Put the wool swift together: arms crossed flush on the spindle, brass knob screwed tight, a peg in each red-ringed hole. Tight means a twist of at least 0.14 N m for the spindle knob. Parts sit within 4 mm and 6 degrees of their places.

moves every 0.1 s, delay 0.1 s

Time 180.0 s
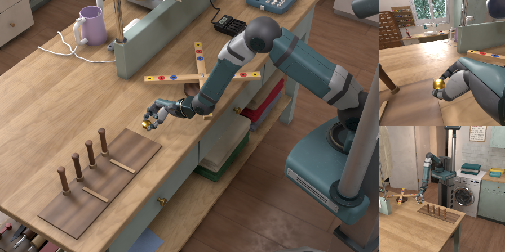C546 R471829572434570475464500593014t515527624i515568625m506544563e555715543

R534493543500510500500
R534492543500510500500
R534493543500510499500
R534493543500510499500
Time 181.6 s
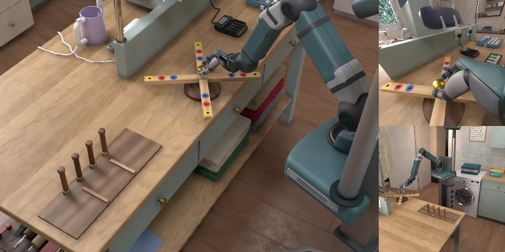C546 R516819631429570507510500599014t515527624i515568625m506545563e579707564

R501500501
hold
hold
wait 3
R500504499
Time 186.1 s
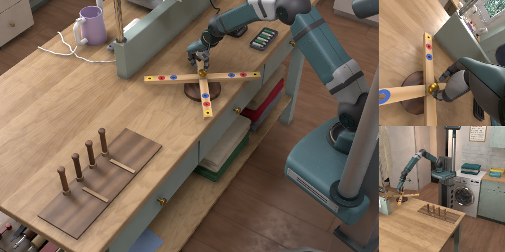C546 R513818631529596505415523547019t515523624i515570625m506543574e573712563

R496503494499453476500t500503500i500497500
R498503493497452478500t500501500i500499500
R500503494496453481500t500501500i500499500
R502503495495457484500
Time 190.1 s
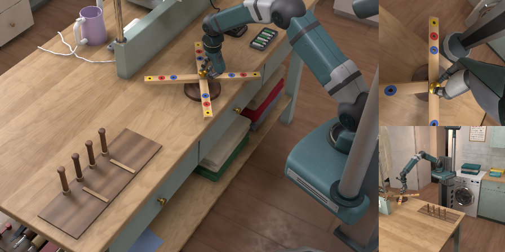C546 R518821628452580537563561451009t516530624i516564626m506544570e572714564

Rt499496500i499506499
Ri499500500m500500502
Rt500502500i500498501m500500502
hold
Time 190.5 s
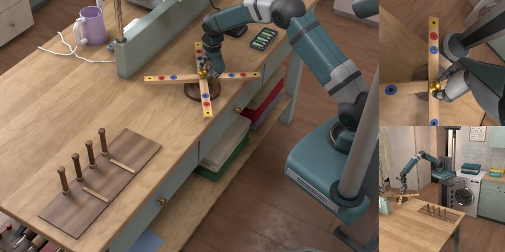C546 R518821629452580537563561451016t515525624i515570625m507544572e572714564

R501500500500498500500m500500502
R502500502500485500500i500499500
R504500506500469500500
R504500509500455500500
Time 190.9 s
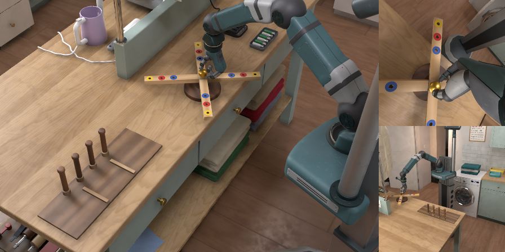C546 R519821629446580526572560465015t515526624i515569626m507543574e574714565

R502500511500446500500
R500500511500442500500
R498500511500441500500
R496500511500441500500
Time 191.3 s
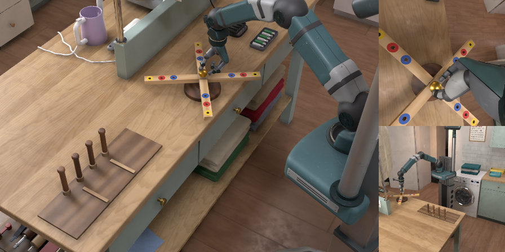C546 R519821632443580480575560526015t515526624i515569626m507543574e575719569

R494500509500442500500
R492500507500442500500
R491500506500442500500
R490501504500441500500
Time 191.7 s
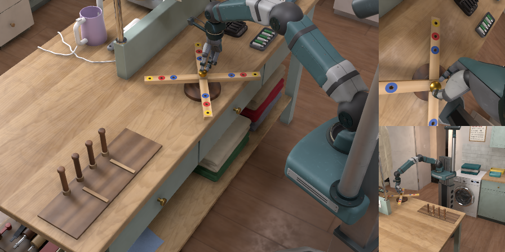C546 R517821634476580445532560573015t515526624i515569626m507543574e573729574

R489501502500441501500
R488500499501441501500
R489500497500441500500
R490500495500442500500
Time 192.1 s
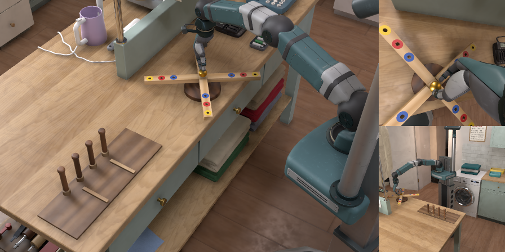C546 R515821634524580445467560573015t515526624i515569626m507543574e569742575

R491500493500442500500
R493499491500441500500
R496500489500441500500
R497500489500442500500
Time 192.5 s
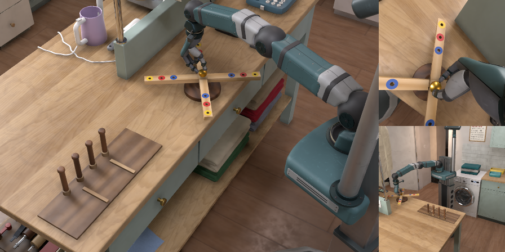C546 R513821632557580481424560525015t515526624i515569626m507543574e564746573

R499499489500442500500
R502499489500442500500
R504500489500442500500
R506500490500441500500
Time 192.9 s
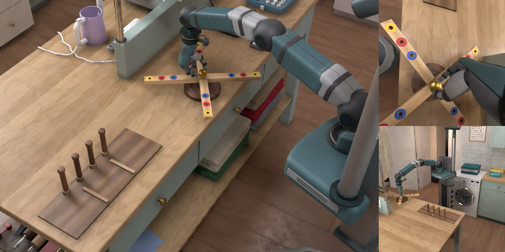C546 R513821629553580529430560462015t515526624i515569626m507543574e563734568

R508500491500441500500
R510499494500442500500
R511499496500442499500
R511500498500442499500
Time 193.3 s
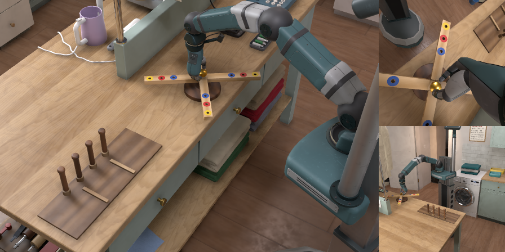C546 R515821628514580559480560423015t515526624i515569626m507543574e566722564

R511500500500443499500t500505500i500494500
R510501502500449500500
R508502502500458500500i500493500
R504503502500476500500t500504500i501493500
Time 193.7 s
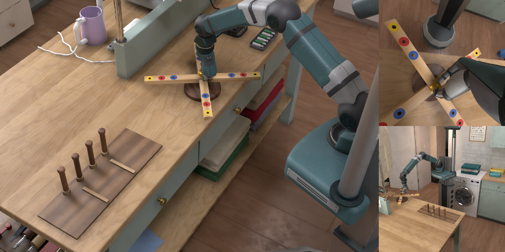C546 R518821628472579554536561429008t515530624i515563626m507543574e570716563

R500503501500494500500t500504500i501493500
R496502499500516500500t500504500i500498499
R493501498500534500500t500504499i501493498
R489502500499549500500t501506498i501492497m500500498
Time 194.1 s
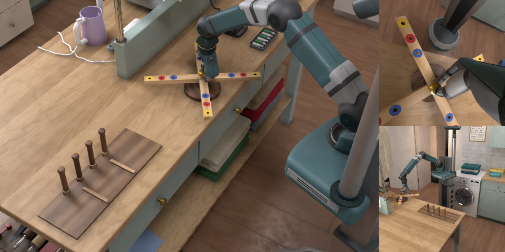C546 R517822627481579557525561425005t515532625i516560626m507544574e569717563

R488502501499558500500m500500497
R488501504500563500500m500500497
R489501507500564500500m500500497
R491501509500564500500
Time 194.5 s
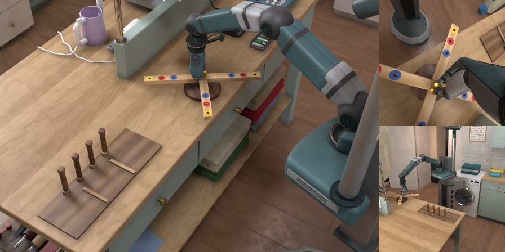C546 R515822628530580552461560430004t515533624i516559626m507544571e565727565

R493502511500564500500
R496502513500564500500
R498502513501564500500
R501502513501564501500
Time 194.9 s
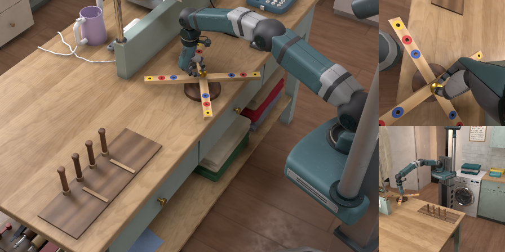C546 R513822630560580510421560487003t515533624i516559626m507544570e563741570

R504502513501563500500
R507502512500563500500
R510502510500563500500
R512502508500564500500
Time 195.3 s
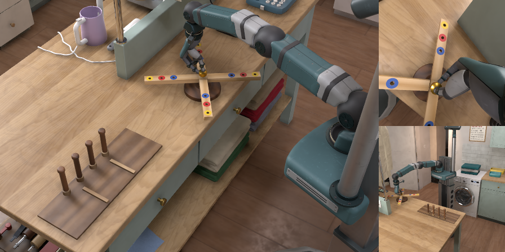C546 R513822633545580461440560552003t515533624i516560626m507544570e566746574

R513502505500564500500
R513502502500563500500
R513502499500563500500
R513502496499564500500
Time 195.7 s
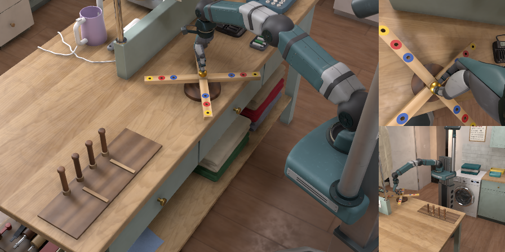C546 R516822634498580440502560580003t516533624i516560626m507544570e571735575

R512502494499564500500
R510502491499563500500
R508502489500563500500
R505502488499563500500
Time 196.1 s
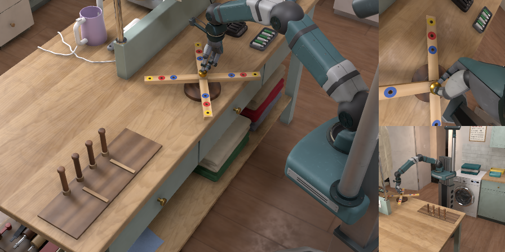C546 R519822633452580464563560549003t515533624i516559626m507544570e575722571

R503502487499563500500
R500502487499563500500
R497501487499562500500t501503499i501494498
R496501489499556500500t500501500i500498500
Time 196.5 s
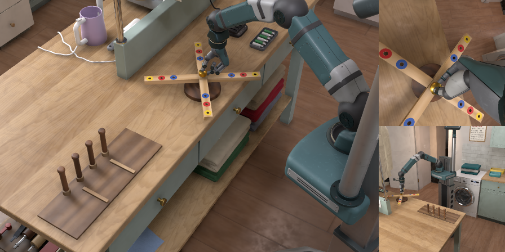C546 R519822630441579514578561483003t515533624i516559626m507544570e574716566

R495500491499546500500t500499500i500501500
R496498495499527500500t500497500i500503500
R498498497499511500500t500495500i499505500
R500498499t500492500i499508499m500500502
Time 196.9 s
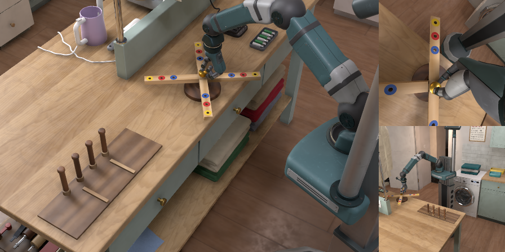C546 R519822629452580537563560452008t515530624i515563626m507544570e572715564

Rt500496500i499508499
R500499500500500500500i500504500m500500502
R500500501m499500502
R500500501500498500500i500499500
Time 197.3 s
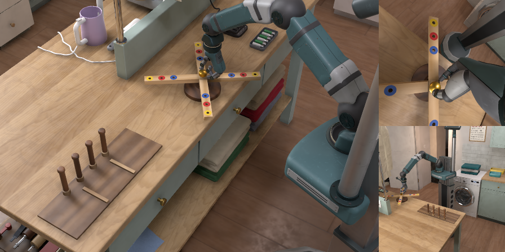C546 R519821629452580537563560451015t515526624i515569626m507544572e572714564

R502500503500485500500m500500502
R503499507500469500500i500499500
R503499510500455500500i500499500m500500501
R502500511500446500500
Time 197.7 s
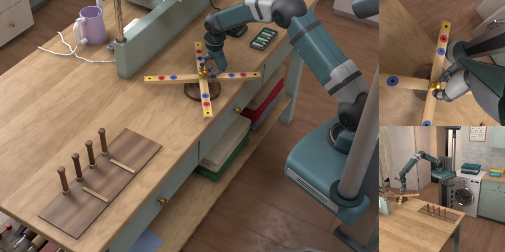C546 R519821630442580516577560478015t515526624i515569625m506543574e574715566

R501501511500442500500t500499501
R498501511500441500500
R496500510500442500500
R494500509500442500500
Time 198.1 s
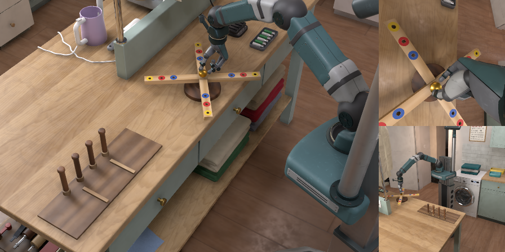C546 R519821633449580469569560541016t515525625i515568625m506543574e575721571

R492500508500441500500
R490500506501441501500
R489500504501442501500
R489500501500441500500
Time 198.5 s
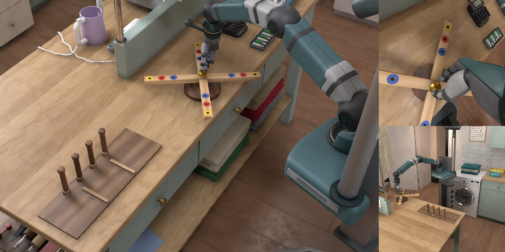C546 R517821634488580441516560578016t515525625i515568625m506543574e572732575

R489500499500441500500
R489500497500441500500
R490500495500442500500
R491500493500442500500
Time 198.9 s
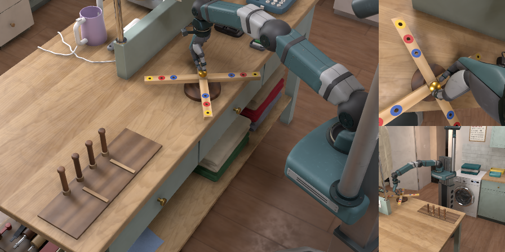C546 R514821634535580451453560565016t515525625i515568625m506543574e567746575

R493500491500442500500
R495500490500442500500
R497500489500441500500
R500499489500441500500
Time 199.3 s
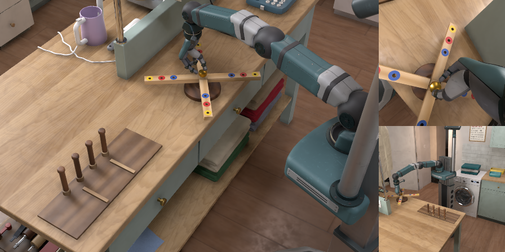C546 R513821632560580493421560510016t515525625i515568625m506543574e564745572

R502499489500442500500
R504500489500442500500
R506500490500441500500
R508500491500441500500
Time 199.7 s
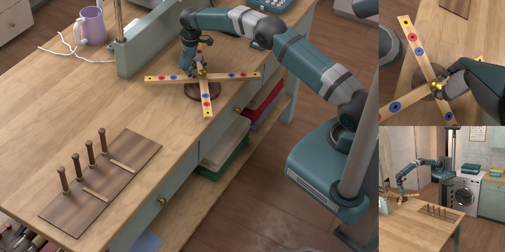C546 R513821629545580539439560448016t515525625i515568625m506543574e564732567

R510499494500442500500
R511499496500442500500
R511500498500442499500
R511500500500443499500t500507500i500495500
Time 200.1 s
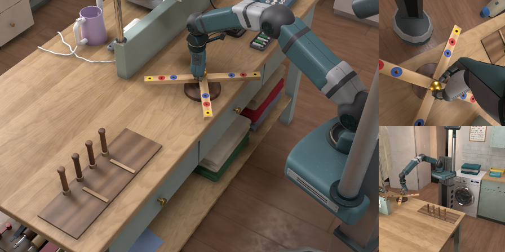C546 R516821628502580561496561421016t515525625i515568625m506543574e567720564

R510501502500449499500
R508502502500458500500t500507500i500495500
R504503501500476500500t500506499i500495500
R500503501500495500500t500506499i500495500
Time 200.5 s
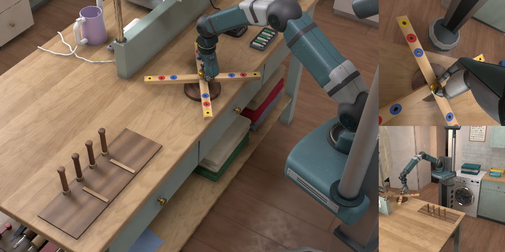C546 R518822628469579552541561432006t515532625i515563626m506543574e570716564

R496502499500516500500t500501499i500497500
R493502498499534500500t500508498i501493498m500500499
R490502499499549500500t501508498m500500498
R488502501500558500500t501509498m500500497
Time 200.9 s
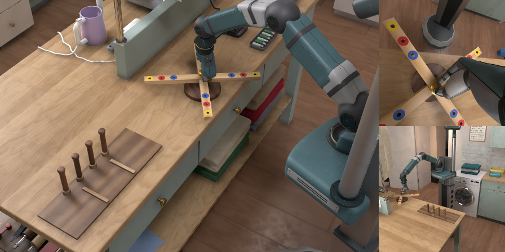C546 R517822628492580560511560421004t514533624i515561626m506544573e568719564

R487502504500563500500i501494498m500500497
R488502507500564500500
R491502509500564500500i501493498
R493502511500564500500
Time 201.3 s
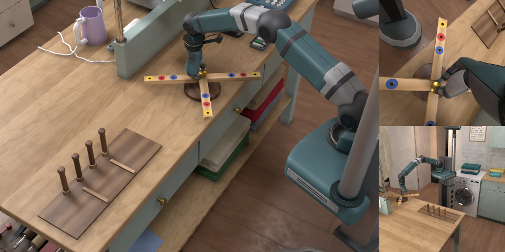C546 R514822629541580545446560441003t515534624i516561625m506544571e564730567

R495502512500564500500
R498502513500564500500
R500502513501564500500
R503502512501563500500
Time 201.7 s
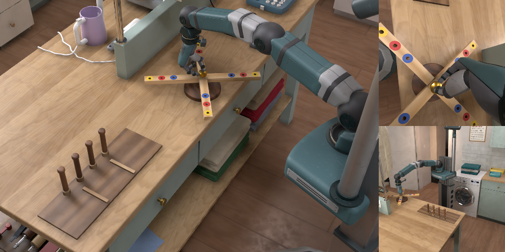C546 R513822631560580496420560504003t515534624i516561626m506544570e564744571

R506502511500563500500
R508503510500564500500
R510502509500564500500
R511502506500564500500
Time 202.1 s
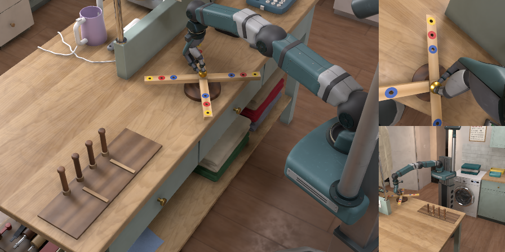C546 R514822633536580451453560564003t515535624i516561626m506544570e567745575

R512502504500563500500
R512502501500563500500
R512502498500563500500
R511502495500564500500
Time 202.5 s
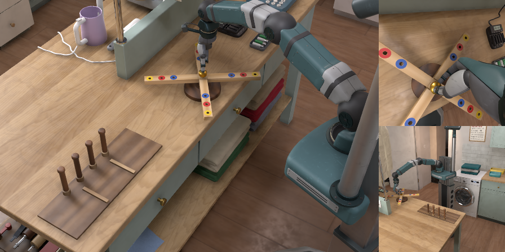C546 R517822634485580442520560577003t515534624i516561625m506544570e572732575

R510502493500564500500
R508502491500564500500
R506502489500563500500
R503502488500563500500
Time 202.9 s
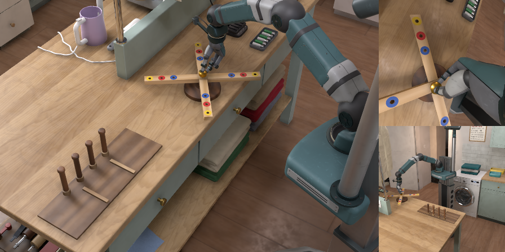C546 R519822632445580475572560534003t514534624i516561625m506544570e575720570

R500502488499563500500
R498502488499562500500t502505499i501495499
R496501490499556500500t501502500i500498500
R496500492499546500500t500499500i500501500
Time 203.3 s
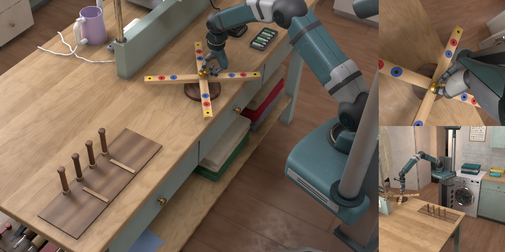C546 R519822630444579525573561468003t515534625i516562626m506544570e573715566

R497500495499528500500t500496500i500503500
R498499497t500494500i500505500
R500498499t500491500i499507500m500500502
R500498500500500500500t501494500
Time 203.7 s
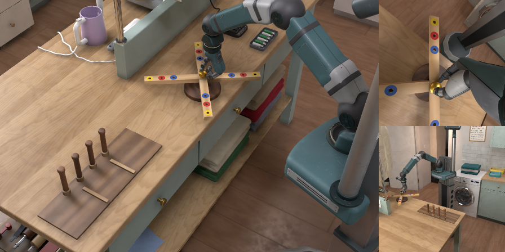C546 R519822629452580537563560451012t514528625i516566626m506544571e572715564

Rt501497500i500502500m500500502
R500500501m500500502
Ri500499500
hold
Rm500500501
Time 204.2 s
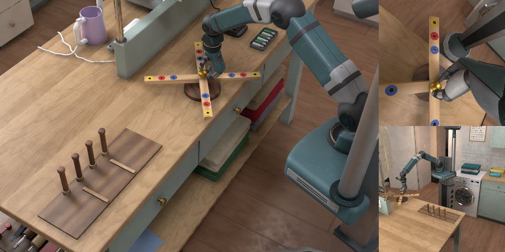C546 R519822629452580537563560451016t515525625i515568626m506543574e572715564

R501500500
hold
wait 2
R501500502500485500500
R502500505500468500500
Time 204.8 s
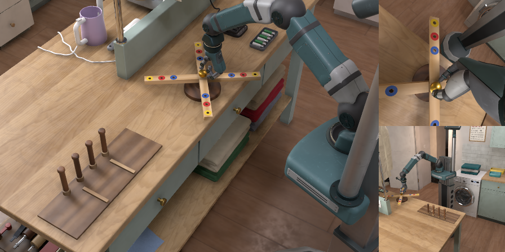C546 R519822629450580534566560456016t515525625i515568626m506543574e573715565

R503500508500454500500
R502500510500446500500
R500500511500442500500
R498500511500441500500
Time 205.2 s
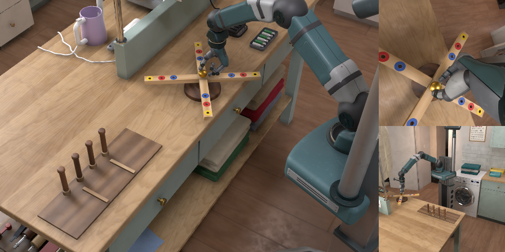C546 R519822631440580492579560510016t515525625i515568626m506543574e575717568

R496500511500441500500
R494500509500441500500
R492500507500442500500
R491500506500442500500
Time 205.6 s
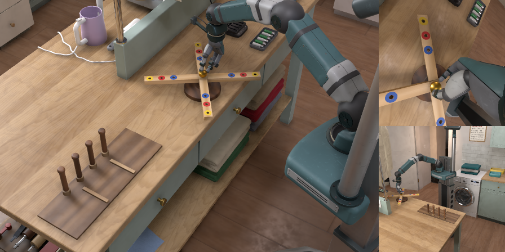C546 R518821634466580451546560565016t515525625i515568626m506543574e574726573

R490500504500442500500
R489500502501441501500
R488500499501441501500
R489500497500442500500
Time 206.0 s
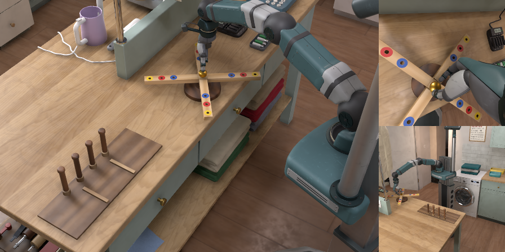C546 R515821634512580441483560578016t515525625i515568626m506543574e570739575

R490500495500442500500
R491500493500441500500
R493500491500441500500
R495500489500441500500
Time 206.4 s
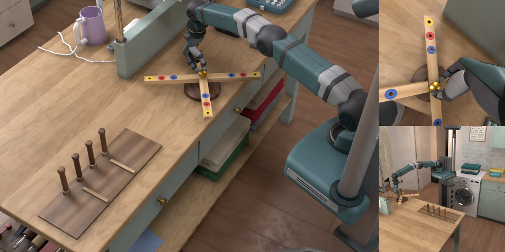C546 R513822633552580470431560541016t515525625i515568626m506543574e565748574

R497500489500442500500
R500499489500442500500
R502500489500442500500
R504499489500442500500
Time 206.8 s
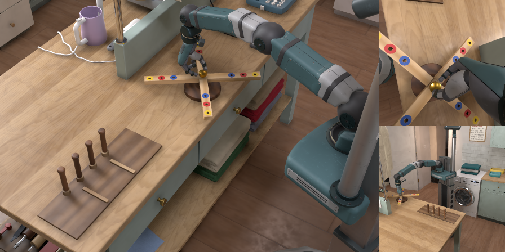C546 R513822630557580518423560477016t515525625i515568626m506543574e563738569

R506500490500441500500
R508499491500441500500
R510500493500441499500
R511500496500442499500
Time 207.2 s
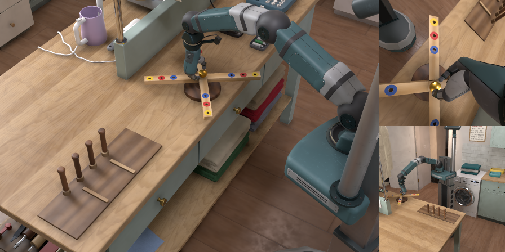C546 R515821628526580555465560428016t515525625i515568626m506543574e565725565

R511500499500442499500
R511500500500443500500t500506500i500493500
R510501501500449500500
R508502502500458499500t500506500i500493500
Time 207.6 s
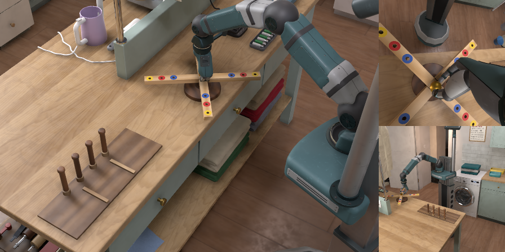C546 R517822628480579557526561425009t515529625i515563626m506543574e569717563

R504503502500476499500t500505500i501493500
R500502501500495500500t500505500i500496500
R496502499500516500500t500504499i501494498
R493502499500534500500t500507498i501492497m500500498
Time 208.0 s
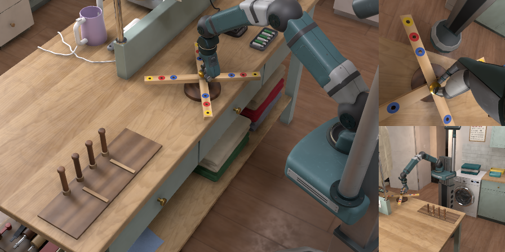C546 R518822628473580554535561429005t515532625i516560626m506543574e570717563

R490502500500549500500m500500497
R487501502500558500500t501507498
R487501504500563500500t502506498m500500497
R488502507500564500500
